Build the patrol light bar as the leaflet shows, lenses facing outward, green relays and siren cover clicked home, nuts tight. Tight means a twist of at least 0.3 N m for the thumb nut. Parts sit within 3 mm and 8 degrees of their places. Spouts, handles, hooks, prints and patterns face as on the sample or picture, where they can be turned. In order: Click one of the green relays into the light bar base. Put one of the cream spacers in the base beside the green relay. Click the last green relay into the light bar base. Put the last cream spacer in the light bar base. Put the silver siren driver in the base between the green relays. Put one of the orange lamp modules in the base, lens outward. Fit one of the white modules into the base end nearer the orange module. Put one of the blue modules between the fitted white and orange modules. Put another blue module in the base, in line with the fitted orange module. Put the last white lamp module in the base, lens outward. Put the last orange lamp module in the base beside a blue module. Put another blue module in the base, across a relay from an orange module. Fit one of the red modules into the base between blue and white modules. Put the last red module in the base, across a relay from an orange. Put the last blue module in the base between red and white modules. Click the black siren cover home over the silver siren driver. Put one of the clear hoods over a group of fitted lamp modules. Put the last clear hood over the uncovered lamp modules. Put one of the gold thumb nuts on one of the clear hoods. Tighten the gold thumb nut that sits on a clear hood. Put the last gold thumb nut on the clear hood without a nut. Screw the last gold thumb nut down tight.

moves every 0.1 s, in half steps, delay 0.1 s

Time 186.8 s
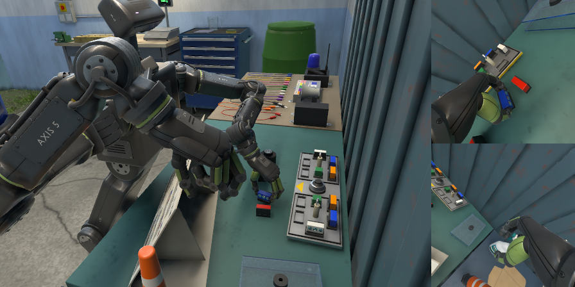C529 R492575340500600500600500495035t515522624i524572625m507572625r490540566l478539560e410574337 L533660443500600500423500564039t515479624i524425625m507425625r490458556l478459551e530600535

L541476491500558500500e507450521
L539476491498558501500
L541476491498556501500
L541480491498556501500
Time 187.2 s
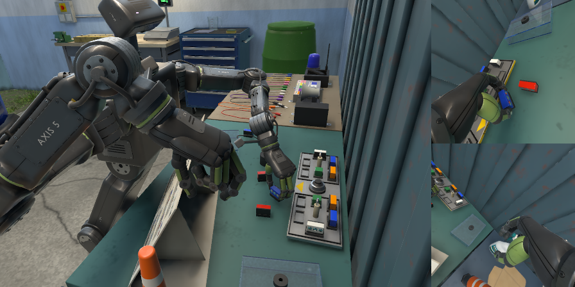C529 R492575340500600500600500495035t515522624i524572625m507572625r490540566l478539560e410574337 L542656440499600501457499590039t515479624i524425625m507425625r490458556l478459551e532590538

L539480491498556501500
L539482491499556498500
L539484491499556498500
L535492491498554501500
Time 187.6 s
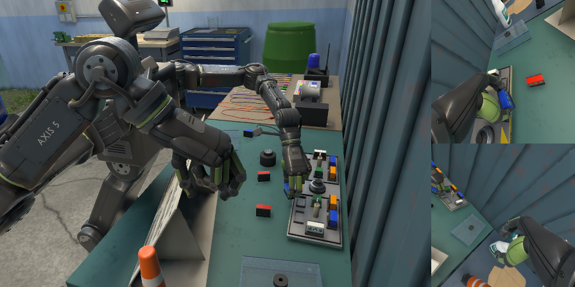C529 R492575340500600500600500495035t515522624i524572625m507572625r490540566l478539560e410574337 L552652438500600501498499600039t515479624i524425625m507425625r490458556l478459551e533590532

L529500493498548501500
L524506496497536499500
L516512499499524498500
L506514500500514500500
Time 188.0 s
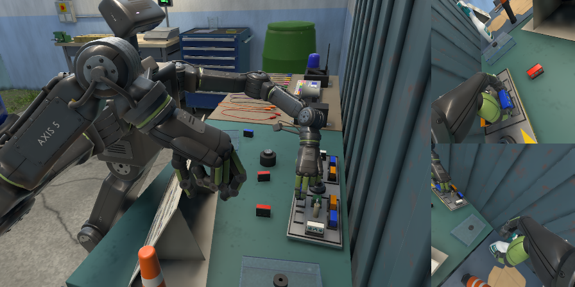C529 R492575340500600500600500495035t515522624i524572625m507572625r490540566l478539560e410574337 L559653436499600500529500596039t515479624i524425625m507425625r490458556l478459551e533595523

hold
hold
hold
L501502508
